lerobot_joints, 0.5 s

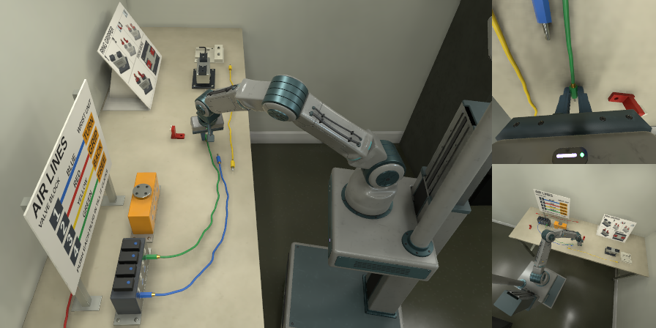R joints -13 50 -41 91 24 37 35, 640 -203 15, 14 -31 -94, 91 41 0, 14. Torso joints 480. Base. Camera 361 852 976, 8 -70 -71, -99 -15 4
{"j1.pos": -13.2, "j2.pos": 49.6, "j3.pos": -41.1, "j4.pos": 91.0, "j5.pos": 24.3, "j6.pos": 36.7, "j7.pos": 35.0, "grip.pos": 12, "t1.pos": 480.2, "forward.pos": 0.0, "left.pos": 0.0, "turn_left.pos": 0.0}

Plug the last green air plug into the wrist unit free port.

{"j1.pos": -20.7, "j2.pos": 39.3, "j3.pos": -38.4, "j4.pos": 96.1, "j5.pos": 18.5, "j6.pos": 36.0, "j7.pos": 26.4, "grip.pos": 0, "t1.pos": 480.1, "forward.pos": 0.2, "left.pos": 0.0, "turn_left.pos": 0.0}
